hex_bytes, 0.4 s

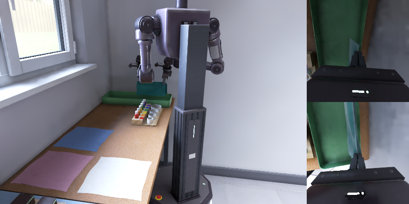R 86 435 1756, -16 92 36, 13 -34 93, 2. L -101 435 1781, -5 94 34, 13 -34 93, 2. Base. Camera 606, 0 33 95, 100 -1 0

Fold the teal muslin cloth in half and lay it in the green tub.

7F67F3820800800800F917FD7F6824800800800FA3800800800
